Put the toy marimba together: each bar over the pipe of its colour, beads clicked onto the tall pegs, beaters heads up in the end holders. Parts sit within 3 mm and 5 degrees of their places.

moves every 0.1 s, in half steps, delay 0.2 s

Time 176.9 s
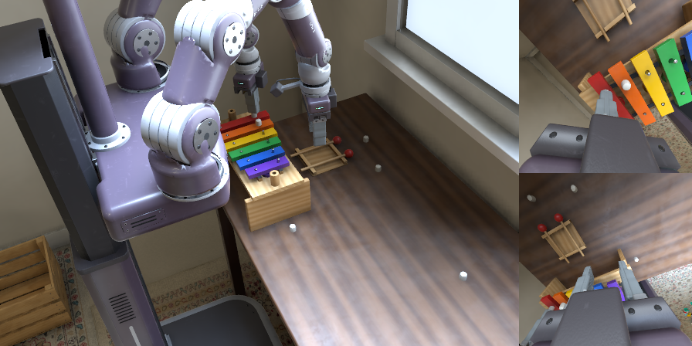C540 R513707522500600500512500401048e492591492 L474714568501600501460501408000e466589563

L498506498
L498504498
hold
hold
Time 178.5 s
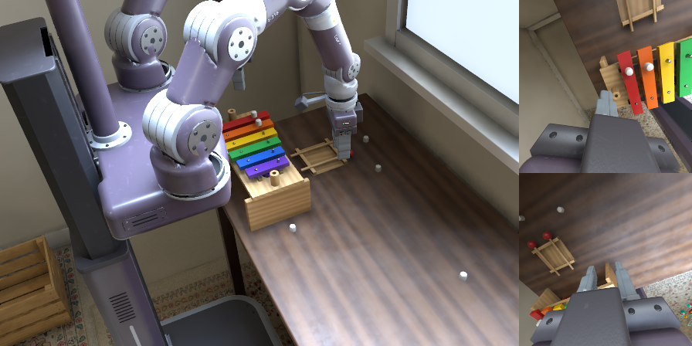C540 R530711505499600500512500401036e504593482 L465703583500600500488500401000e455577572

R569536425
R571536427
R571536425 L498502498
R569538425
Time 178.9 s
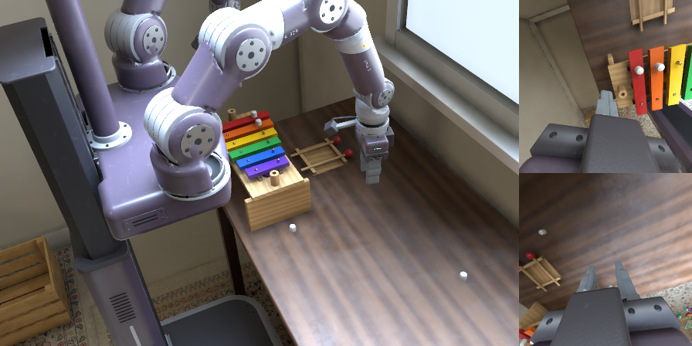C540 R544718490499600500512501401036e515600473 L463704585500600500493500400000e454578574

R569538427
R570538429
R571540427498502498500
R569540427
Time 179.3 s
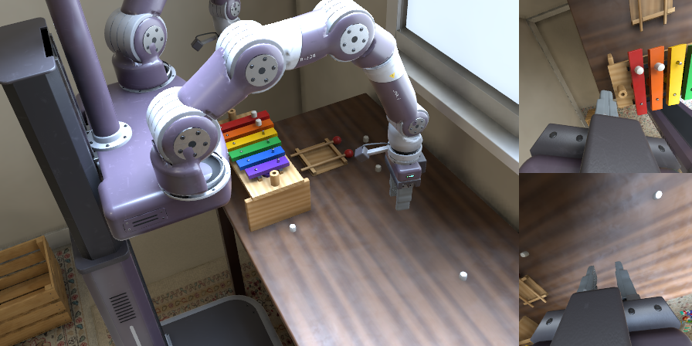C540 R559726475499600501512501401036e523610462 L463704585500600500493500400000e454578574

R569540427
R568542429
R568544429
R564542434
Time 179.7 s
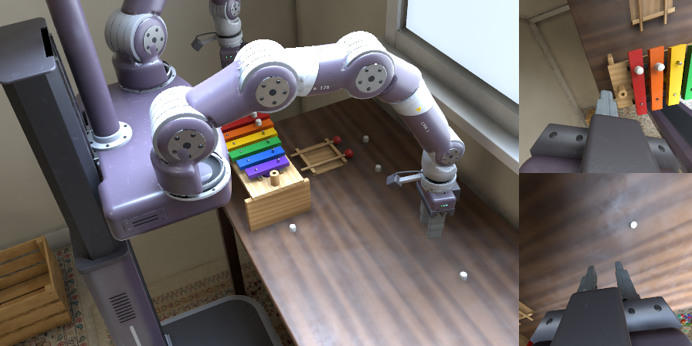C540 R573734460499600500511500401036e530623452 L463704585500600500493500400000e454578574

R552536445
R540530459
R526520475
R514514486
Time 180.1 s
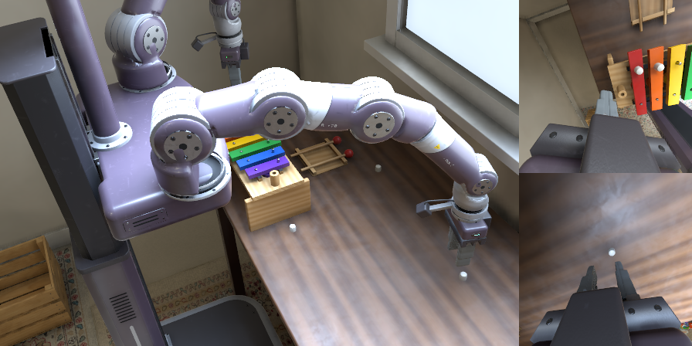C540 R584741448499600500511500401036e532639444 L463704585500600500493500400000e454578574

R507508495
R502506498
R500502500500500498500
hold
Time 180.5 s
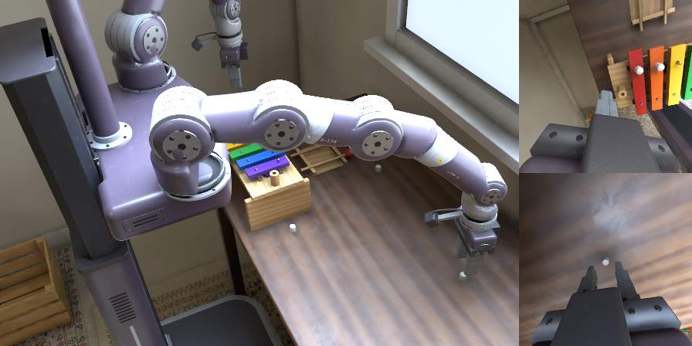C540 R586743446499600500511500401036e532643443 L463704585500600500493500400000e454578574

hold
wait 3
R498502502 L500502502
hold
hold
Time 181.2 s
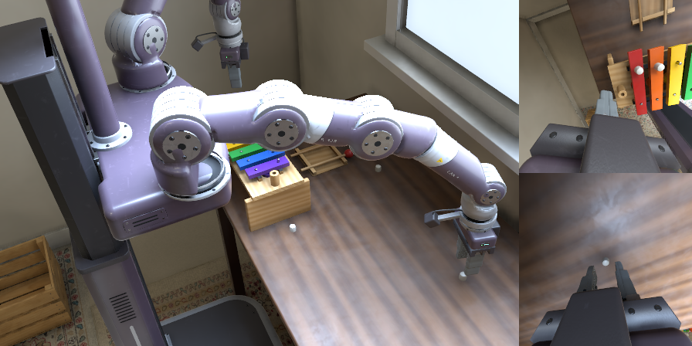C540 R586743446500600500511500401036e532643443 L463704585500600500493500400000e454578574

hold
R496514499
R494528499
R494540499
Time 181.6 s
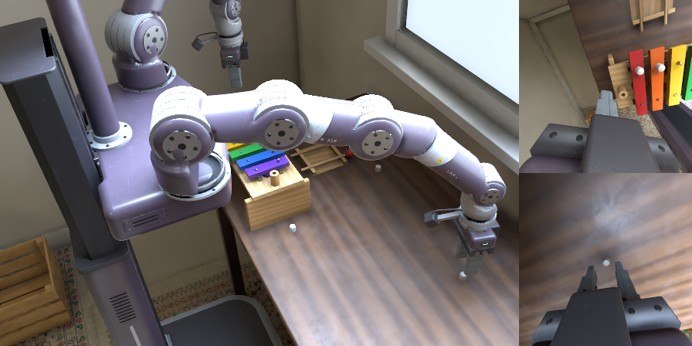C540 R586744447500600500511500401036e532644443 L463704585500600500493500400000e454579574

R498540500
R498534500
R498524500
R500514500
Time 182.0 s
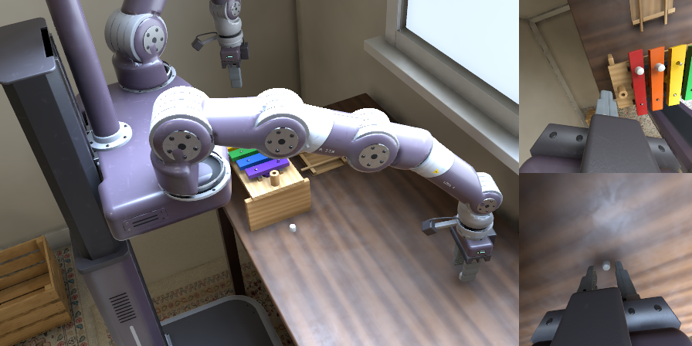C540 R585751447500600500511500401036e530653443 L463704585500600500493500400000e454579574

R500508500
hold
hold
R498502498
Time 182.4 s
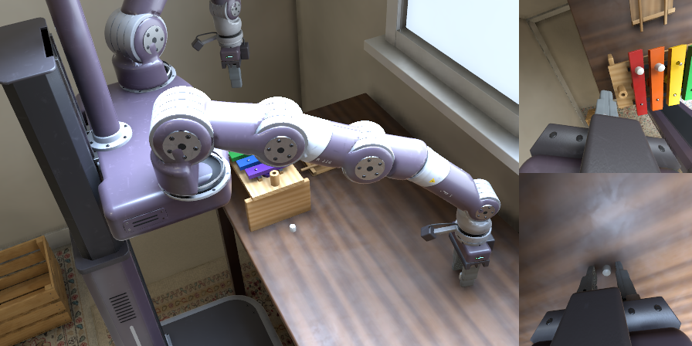C540 R585754447500600500511500401036e529657443 L463704585500600500493500400000e454579574

hold
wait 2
R498502500500500500464
hold
hold
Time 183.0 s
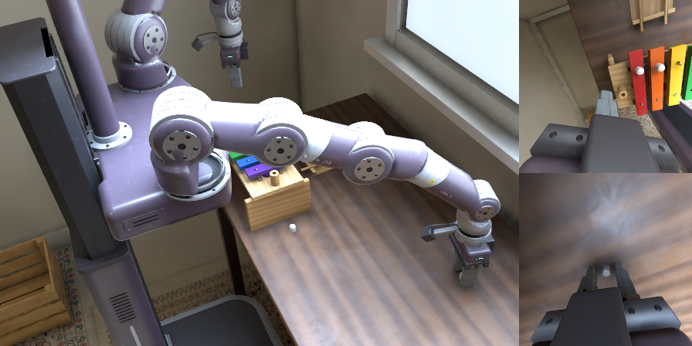C540 R585754447500600500511500401019e529657443 L463704585500600500493500400000e454579574

hold
R498490502
R496472501
R484452512
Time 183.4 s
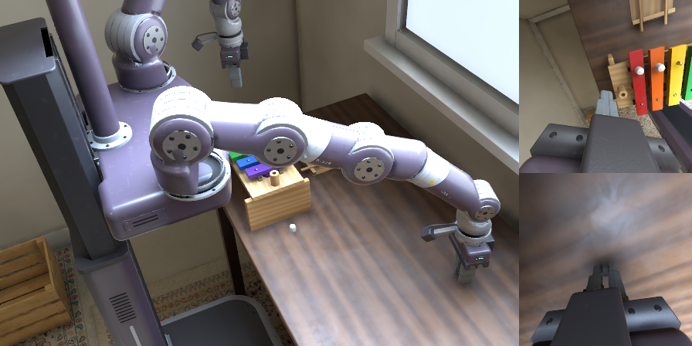C540 R585753447500600500511500401015e529656443 L463704585500600500493500400000e454579574

R460444527
R438442542
R422444550
R416448555
